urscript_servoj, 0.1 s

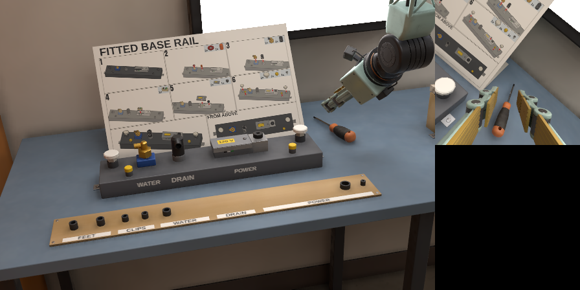R joints 88 44 128 -7 -45 153, 97 -864 135, 12 -79 -60, -83 -42 38, 43. Torso joints 152. Base. Camera 604 395 677, -12 -89 -45, -98 17 -6
servoj([1.5277, 0.7670, 2.2258, -0.1252, -0.7789, 2.6717])
rq_move(193)
set_torso([0.152])
set_base([0.000, 0.000, 0.0000])

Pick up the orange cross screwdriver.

servoj([1.5665, 0.8476, 2.2443, -0.1254, -0.9622, 2.8698])
set_base([0.000, 0.000, -0.0003])
